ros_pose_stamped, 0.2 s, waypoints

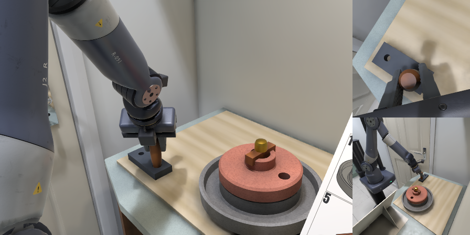R 428 296 82, 30 38 -88, 76 -65 -2, 26. Base. Camera 101 -286 486, 50 74 -45, 81 -59 -7
pose: {position: {x: 0.4281, y: 0.2957, z: 0.0824}, orientation: {x: -0.880, y: -0.403, z: -0.223, w: 0.111}}
gripper: {position: 0.0255}
base: {forward: 0.0000, left: 0.0000, turn_left: 0.000}

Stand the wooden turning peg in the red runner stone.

pose: {position: {x: 0.4289, y: 0.2957, z: 0.0882}, orientation: {x: -0.881, y: -0.403, z: -0.221, w: 0.112}}
gripper: {position: 0.0000}
